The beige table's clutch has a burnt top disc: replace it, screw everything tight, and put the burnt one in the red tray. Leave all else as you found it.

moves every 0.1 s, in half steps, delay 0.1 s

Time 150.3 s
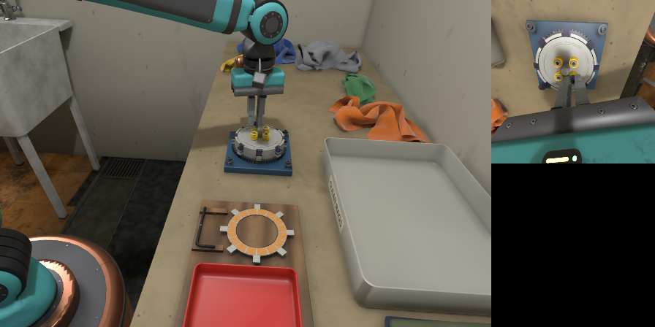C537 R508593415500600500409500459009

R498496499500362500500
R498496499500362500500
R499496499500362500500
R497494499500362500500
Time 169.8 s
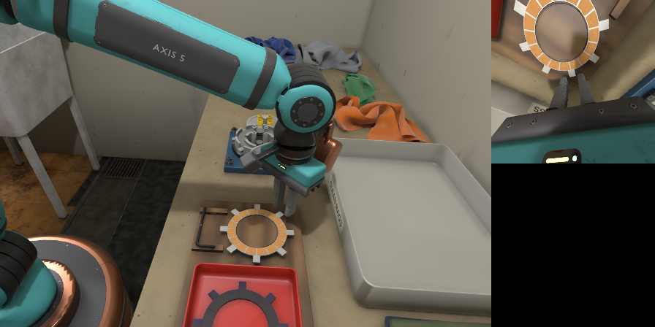C537 R522608357500600500432500574019

hold
hold
hold
R497498500500500500481
hold
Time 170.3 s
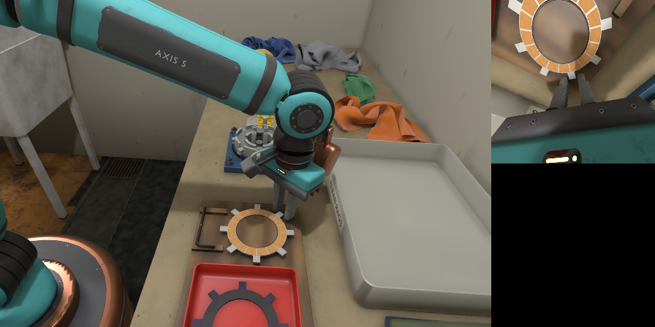C537 R522610358500600500432500574019

hold
hold
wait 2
R497476503500498500500
R496448504500496500500
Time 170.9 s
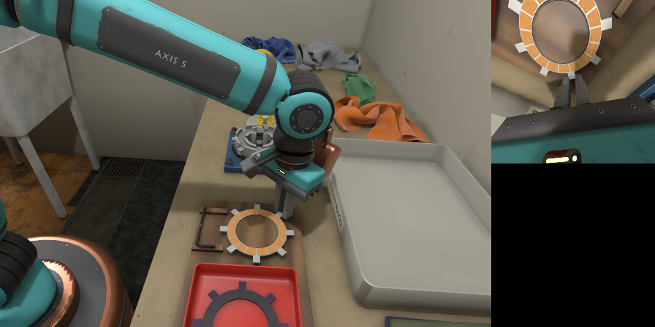C537 R522610358500600500432500574010

R494414516500486500500
R488394533500476500500
R484402571500466500500
R483424607500462500500
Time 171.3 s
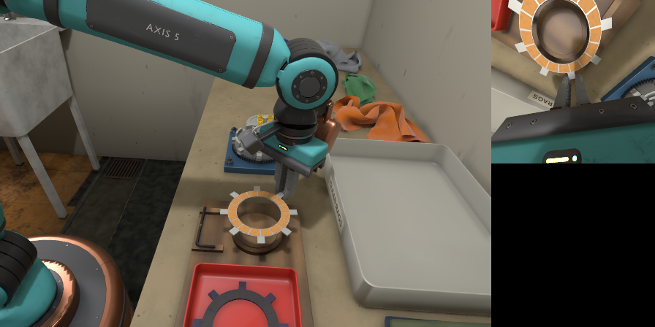C537 R521596361500600500426500567010

R484456635500462500500
R484480648500462500500
R483492649503462501500
R481496651503460501500
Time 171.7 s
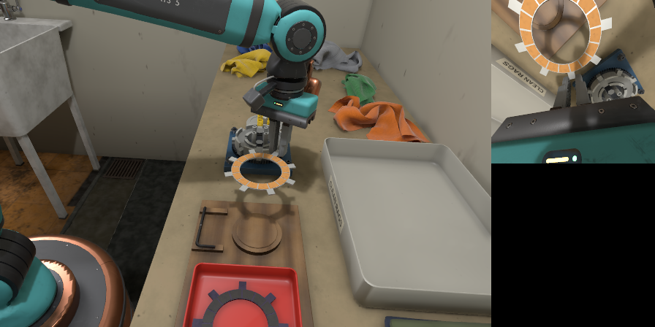C537 R518589383500600499413500549010

R481498650503460501500
R480500650500460500500
R481500646500462500500
R479502641502462499500
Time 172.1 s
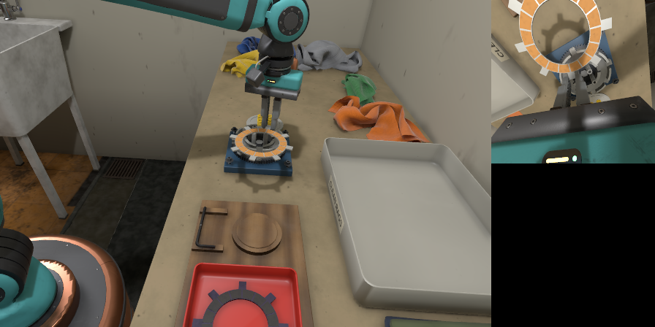C537 R515589408500600499404500527010

R483518620502466500500
R483536593502470500500
R490548556502480500500
R492548525
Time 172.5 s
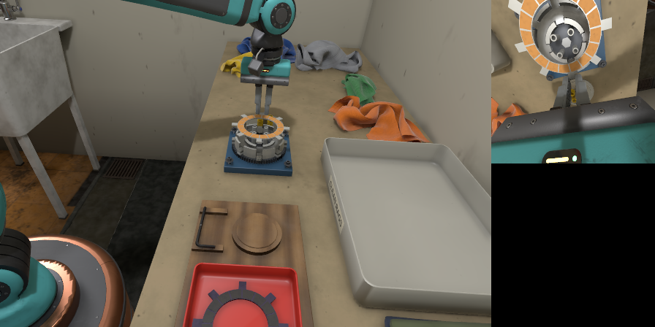C537 R513593427500600499400500508010

R496534506
hold
R500502498500500500500
hold
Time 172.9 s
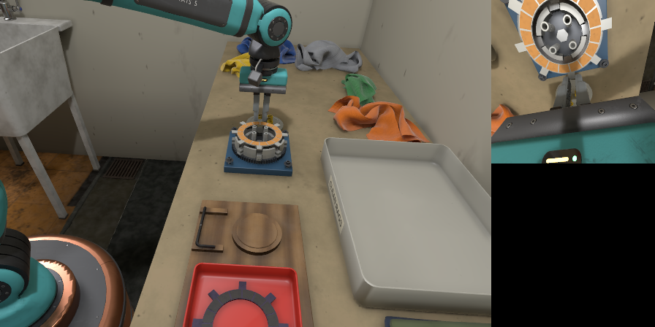C537 R512598429500600500400500505010

hold
hold
hold
R498498496
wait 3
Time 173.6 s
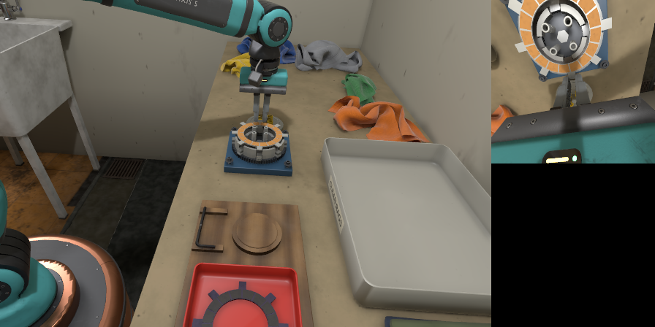C537 R512598429500600500400500505010

hold
R500498500
R500500500
R500504500
R498506500
R498508500
R498508500
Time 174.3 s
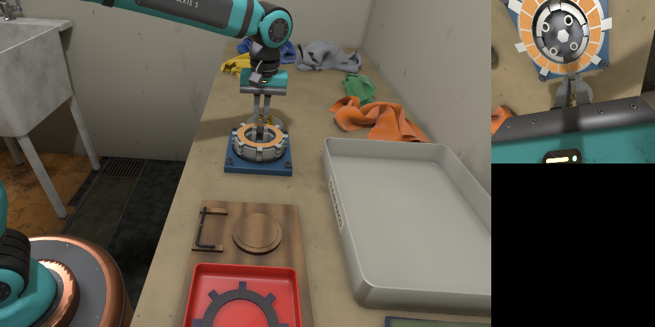C537 R512599429500600500400500505010

R498510498
R498510498
R498508498500500500510
R498502498500500500509
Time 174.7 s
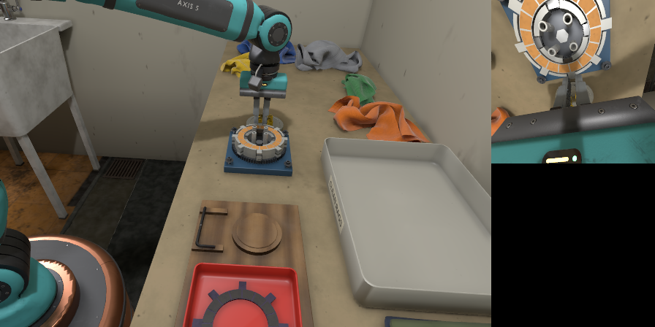C537 R512601429500600500400500505010

hold
hold
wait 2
R500474500
R500450504500506500500
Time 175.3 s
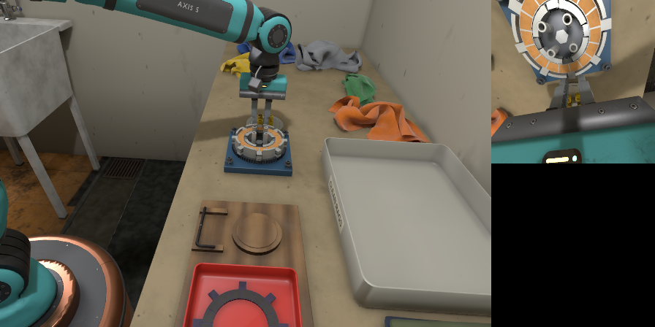C537 R512602429500600500400500505019

R505432528500528500500
R511436557500554500500
R521458590500574500500
R525484605500582500500
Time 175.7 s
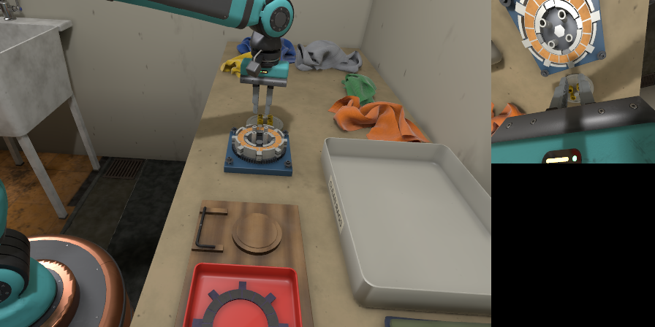C537 R513593433500600500402500518019

R520520592500578500500
R513548564500570500500
R505560532500556500500
R501554512502542499500
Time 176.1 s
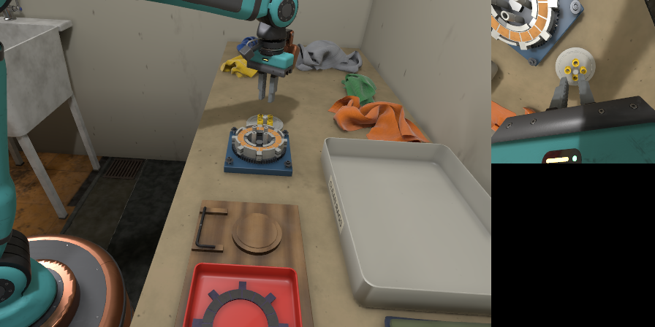C537 R517594449499600500420500560019

R500534503501526499500
R499514499
hold
hold
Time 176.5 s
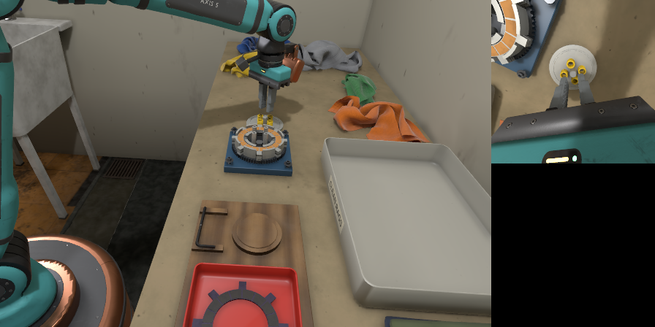C537 R517602450500600500433500574019

hold
R499512499
R499526499
R500534500
R500530500
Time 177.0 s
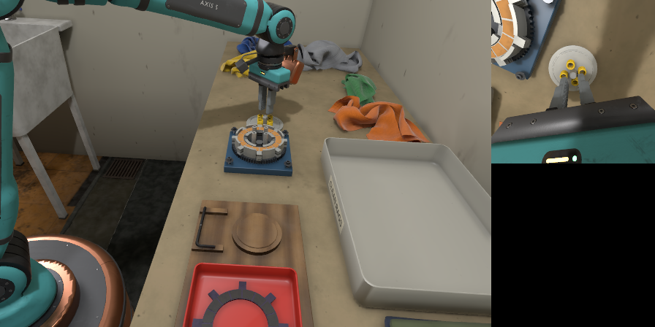C537 R517604450500600500433500574019

R499518499
hold
hold
hold
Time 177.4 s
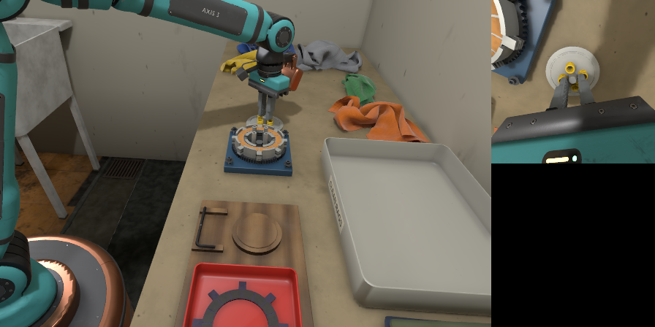C537 R517608450500600500433500574019

R500496497500500500481
hold
hold
hold
hold
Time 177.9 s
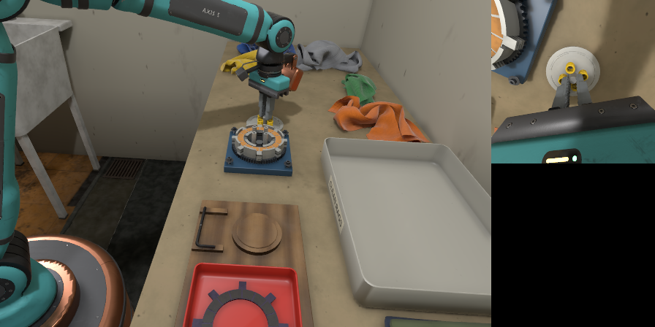C537 R517608450500600500433500574014

hold
R499476499
R499454499
R499424499
R497404497
R497392489
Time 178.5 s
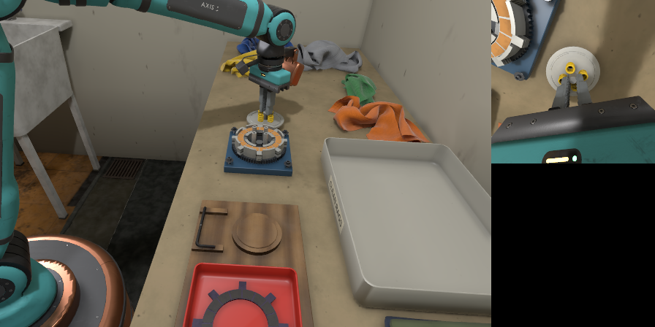C537 R517600450500600500433500574014

R494396473
R491422444
R489452417
R483478396
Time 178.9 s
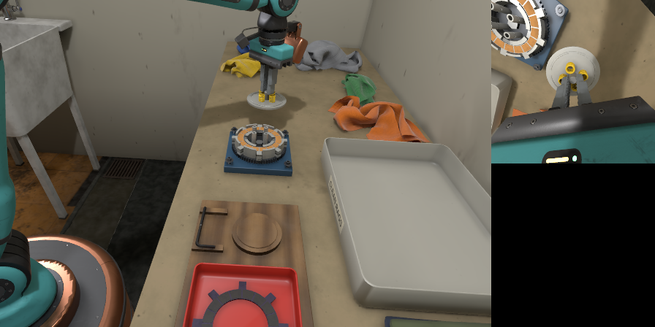C537 R517585445500600500433500574014

R482490389
R481494386
R481496389
R483500396
